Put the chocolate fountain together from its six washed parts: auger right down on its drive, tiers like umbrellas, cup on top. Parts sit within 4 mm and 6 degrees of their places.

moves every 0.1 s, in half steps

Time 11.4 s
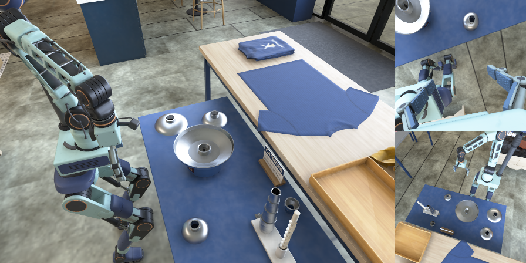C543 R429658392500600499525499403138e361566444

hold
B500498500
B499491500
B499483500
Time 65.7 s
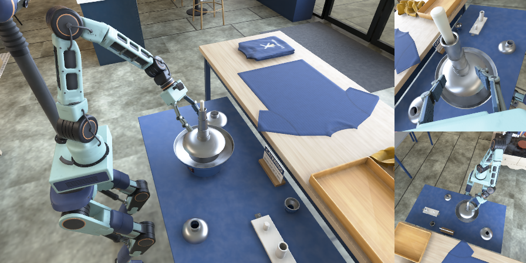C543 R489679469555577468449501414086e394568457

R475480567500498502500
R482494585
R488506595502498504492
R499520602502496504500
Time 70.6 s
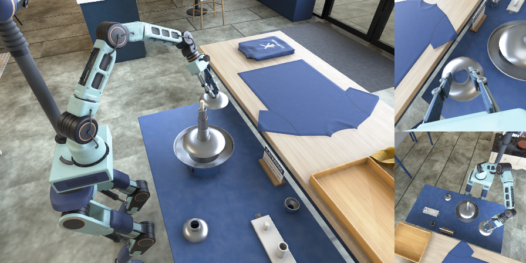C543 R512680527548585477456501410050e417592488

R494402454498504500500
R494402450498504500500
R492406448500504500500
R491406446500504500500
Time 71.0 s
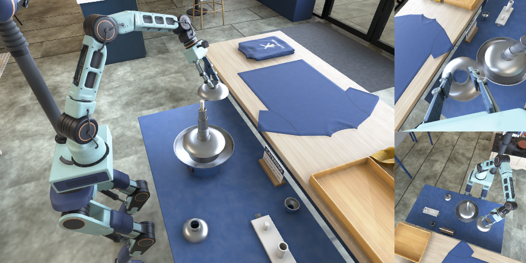C543 R510659515547585476453501412050e412582478

R489408442500504500500
R487414439498504500500
R485418433498504500500
R483422429500504500500
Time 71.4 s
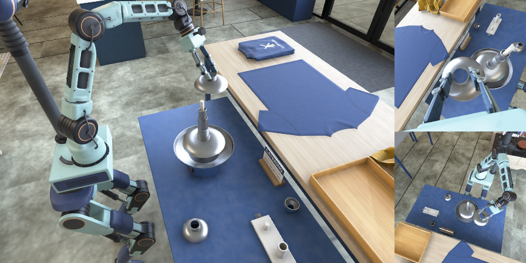C543 R507640501547585474451500413050e406574466

R482428423500504500500
R480436417498504500500
R478446411498504500500
R476458407
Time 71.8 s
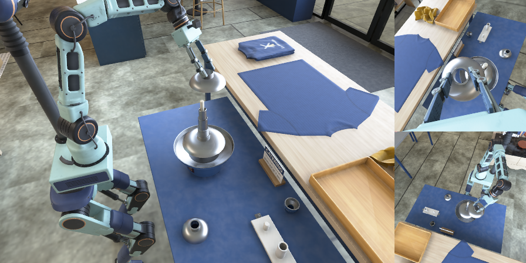C543 R502627482546584473449500414050e399568453

R476474407500502500500
R476492415
R481510431
R485524445
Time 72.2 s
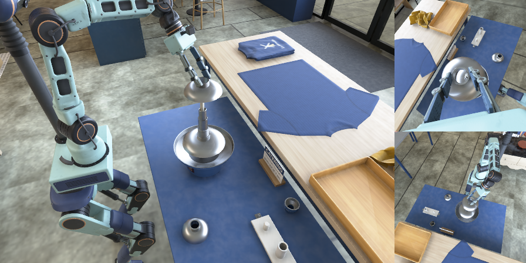C543 R498626465546584473449501414050e390564440

R490536464
R493544482
R498554494
R500562498500502500500
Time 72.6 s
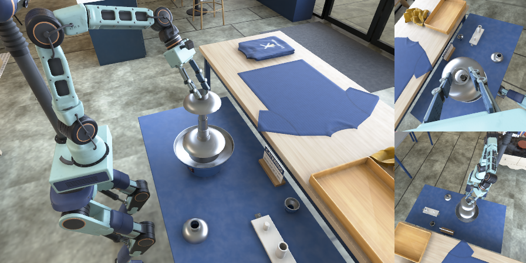C543 R497637461546584473448500414050e388564438

R500558500
R498548500
R498532500
R500516500
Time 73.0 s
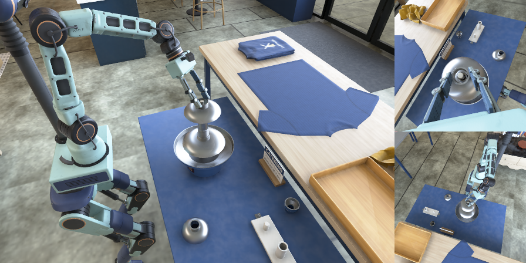C543 R497647461546584472448500415050e390564440

R500504500
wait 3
R500500502
hold
hold
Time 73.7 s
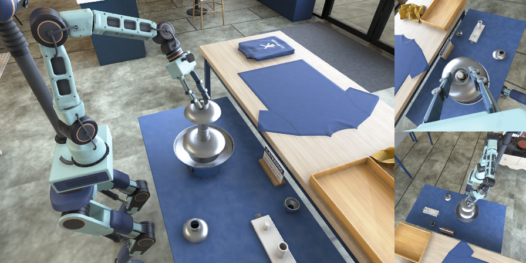C543 R497647461546584472448501415050e390564440

hold
R500506498
R500514498
R500528498
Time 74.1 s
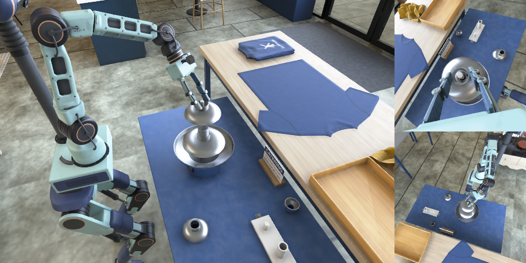C543 R497649461546584472448501415050e391564440

R500538500
R500542500
R498540502
R498532500
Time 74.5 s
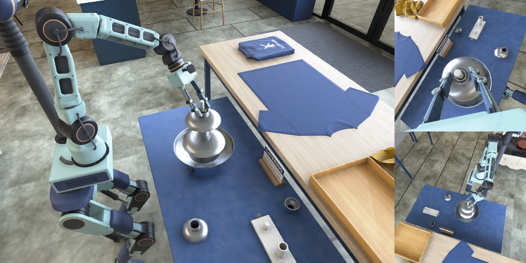C543 R497659461546584472448500415050e393565443

R500526500
R500518500
R500510500
hold
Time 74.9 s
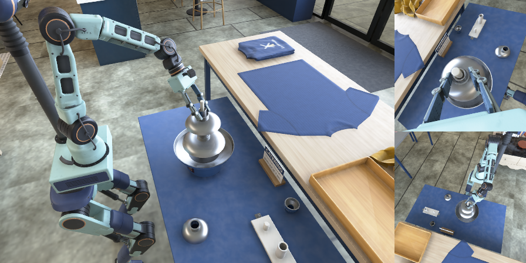C543 R497662461546584472448500415050e394565444

hold
R500502500
R500508500
R498522500
R498534500
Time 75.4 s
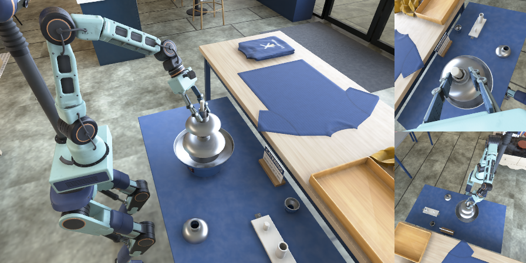C543 R497664461546584472448501415050e395565445

R500538502
R500536500
R500528500
R500522500
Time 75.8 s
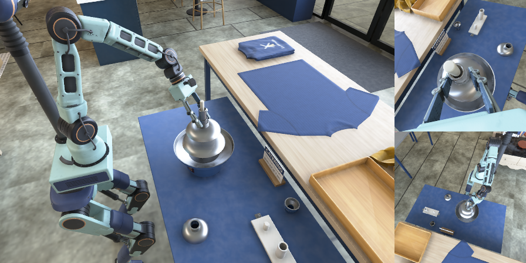C543 R497672461546584472448500415050e398566448

R500512500
R500506500500500500528
hold
hold
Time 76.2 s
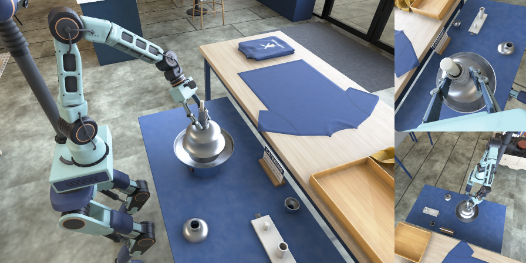C543 R497674461546584472448500415060e398567449

hold
hold
hold
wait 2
R496496502
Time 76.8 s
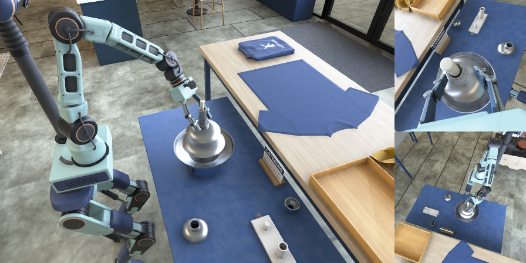C543 R497674461546584472448500415078e398567449

R490490506
R481474513
R471460517
R461452516
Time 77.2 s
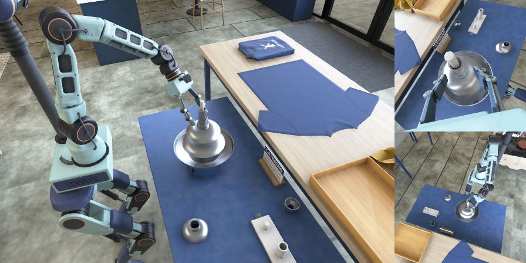C543 R492667464546584472448501415078e394566445

R453450512
R448458500500500502500
R449468486
R457478474500500502500
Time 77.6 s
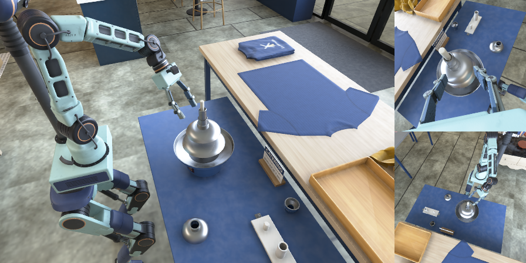C543 R481659463546585473448501414078e385564435

R466490462500500504500
R480502449500500504500
R491512438500500504500
R505526426502500504500
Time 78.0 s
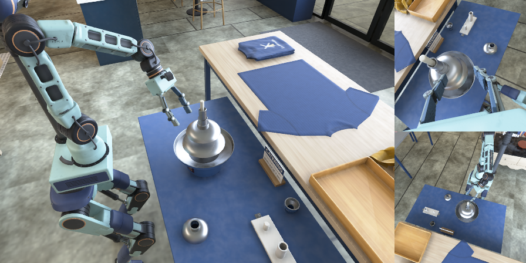C543 R477660451544586474449500414078e379564426

R520536417504500506492
R530542417502498506500
R536546418502498506500
R538550420502500506500
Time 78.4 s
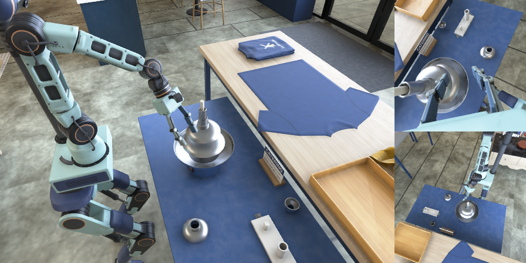C543 R484670432540589476449500414070e381564428

R538552422502500506500
R535550430502498504500
R531548434502498502500
R525544439502500502500
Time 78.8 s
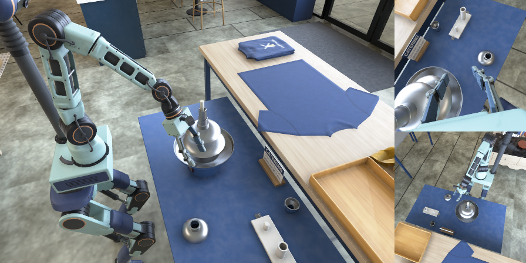C543 R491681417537591479450500413070e394565437

R521544441502500504500
R515548439502498504500
R509554436502498504500
R501558432502498504500
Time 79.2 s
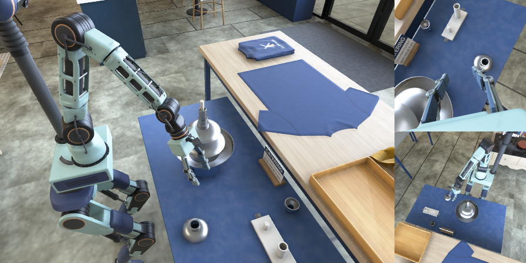C543 R494692403533592481451500413070e408568439

R493564426502498504500
R481566427502500504500
R469564427502500504500
R463558436
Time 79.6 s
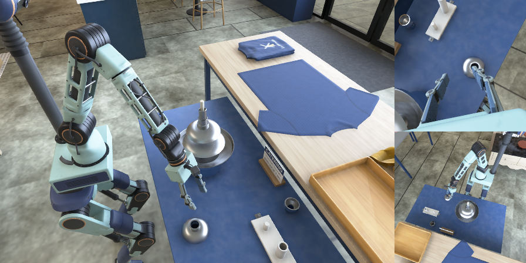C543 R490707386531594483451500413070e419572429

R463548444
R468538457
R474528467
R485518481
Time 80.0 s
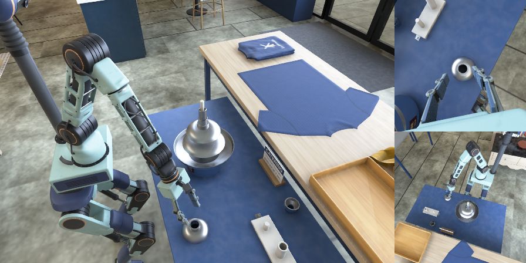C543 R483714378531594482451500413070e421575417

R492510490
R496504496
hold
R500500500500500502500
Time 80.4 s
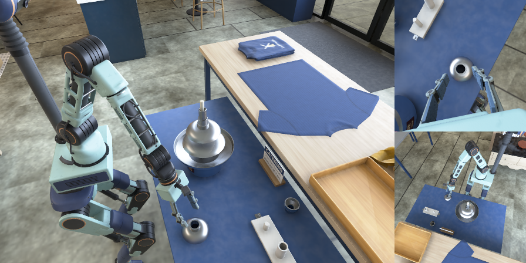C543 R483715377531594483451500413070e421575415

hold
hold
hold
R502504498
R504510498
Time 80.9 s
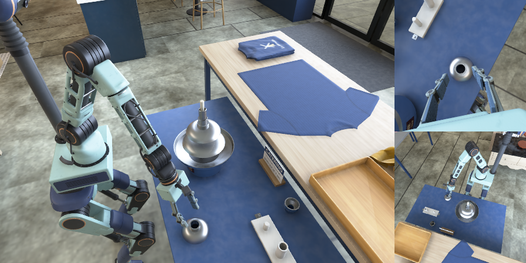C543 R483716377530594483451499413070e422576415

R506522494
R510532492
R512538491
R512540493
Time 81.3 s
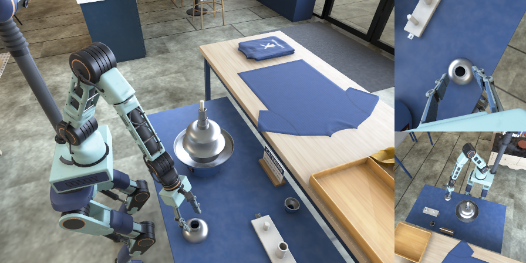C543 R485722375530594483451499413070e427580410

R510532494500500498500
R508524496500500498467
R504516496
R504508498
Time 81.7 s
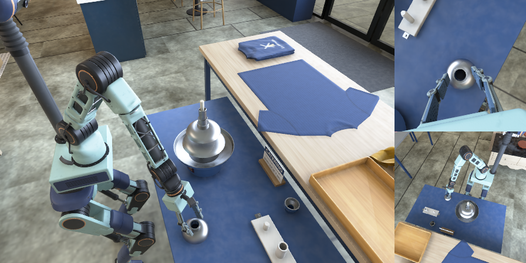C543 R486728374531594483451500413061e431584406

hold
hold
hold
R500492500
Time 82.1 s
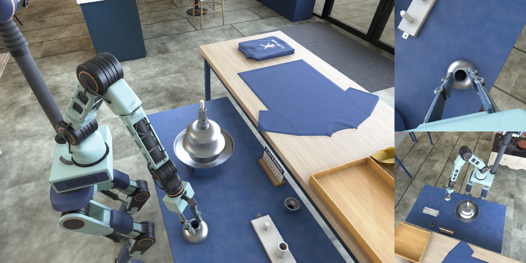C543 R487728374531594483451500413041e431584406

R500482500500500500495
R500462502
R502440508
R507416516
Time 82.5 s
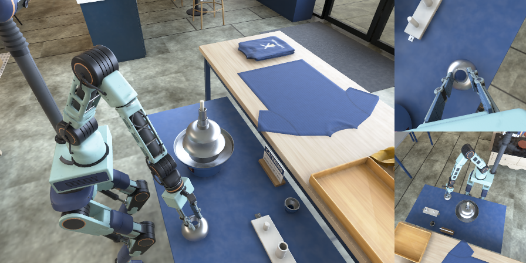C543 R487720375531594483451500413041e426579411

R511404528
R518400537
R522402543
R526406547
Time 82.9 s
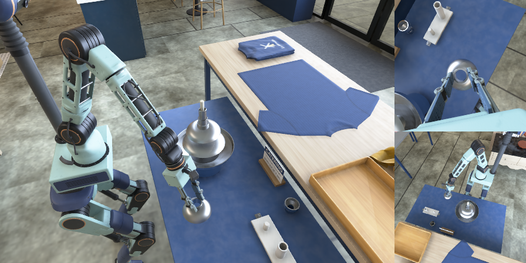C543 R490699382531594483451500413041e415571427

R528406549
R530408551500502500500
R530412553
R533412555
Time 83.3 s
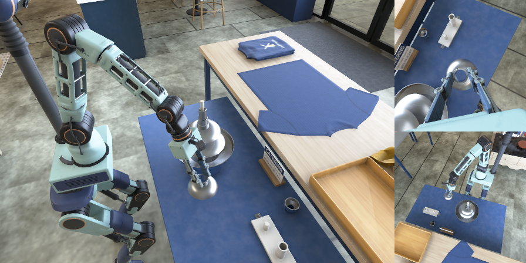C543 R497678394530594482450499413041e405567433

R531412555
R529412557
R529412559
R527414563500502500500
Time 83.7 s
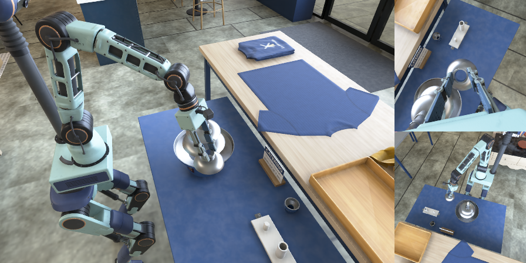C543 R503658406530594482450499413041e399566435

R523414565
R515418569
R509422574502500500500
R504428578
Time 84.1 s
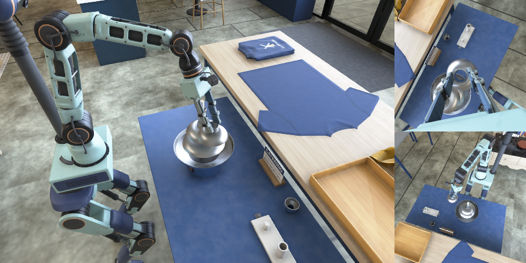C543 R506640422530594482449500414041e398565436

R498432584
R488442591
R482452593500502500500
R476468593
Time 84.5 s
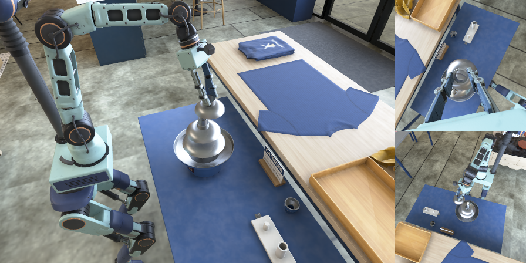C543 R504626442530594482448500414041e396565439

R474486587
R475504571
R479520555
R484534537
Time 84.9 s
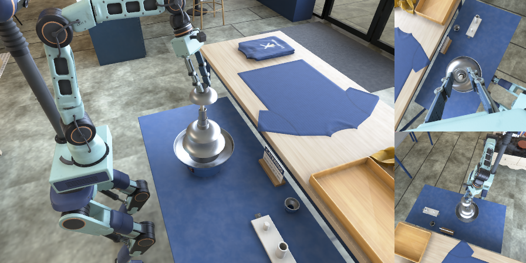C543 R498627458530594482448500414041e395565440

R491544520
R496556508
R500564502
R500562500
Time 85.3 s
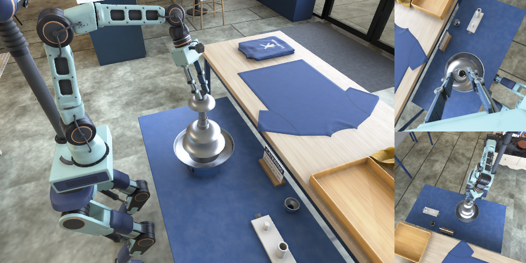C543 R497639461530594482448500414041e395565441

R498552500
R498534500
R500516500
hold
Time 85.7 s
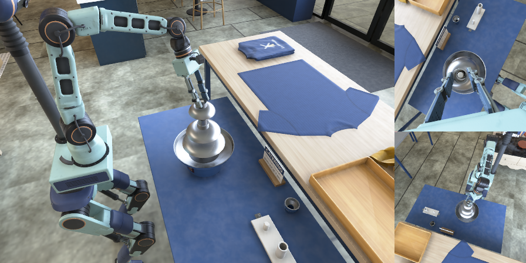C543 R497647461530594482448500414041e396565441

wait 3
R500500500
hold
hold
R500504498
R500508498
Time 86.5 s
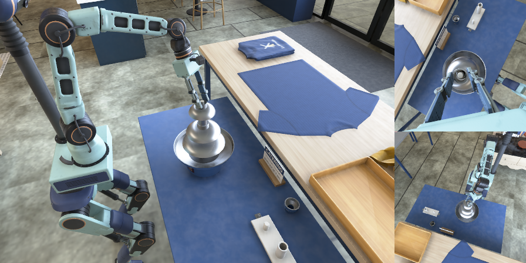C543 R497648460530594482448500414041e396565441

R500514498
R500516500
R500512500
R500508500
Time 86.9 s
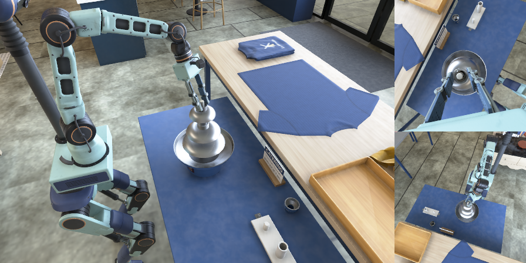C543 R497651460530594482448500414041e396565442

hold
hold
hold
R500504502
R500512502
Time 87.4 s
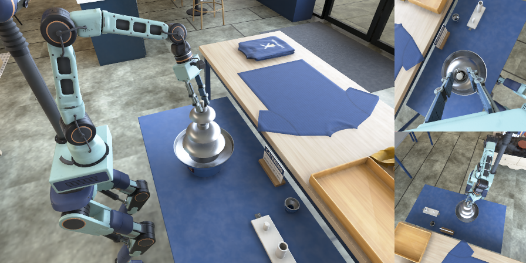C543 R498652460530594482448500414041e397565442

R500524500
R500534500
R498534500
R498526500
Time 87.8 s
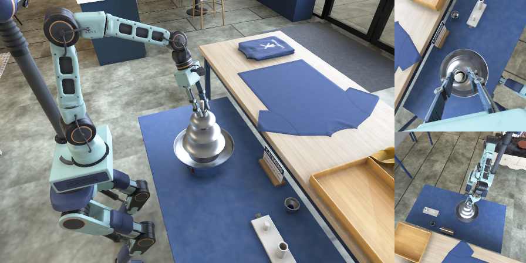C543 R498658460530594482448500414041e398566443

R498516500
R500510500500500500529
hold
R500502502500500500500
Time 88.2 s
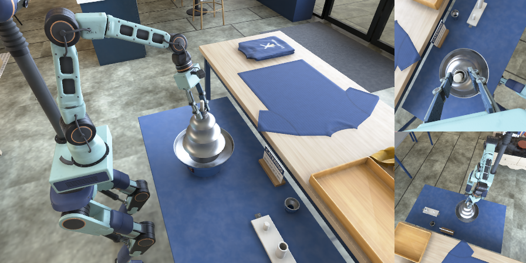C543 R498660460530594482448500414052e399566443

hold
R500500500
hold
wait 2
R496496502
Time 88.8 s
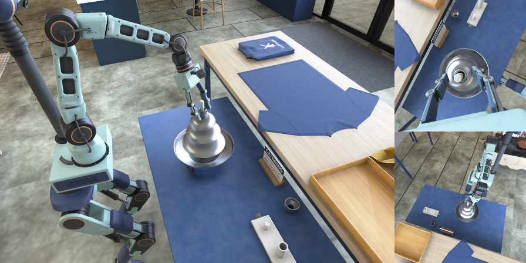C543 R498660460530594482448500414070e399566443

R492488504
R482474511
R475462515
R475460515
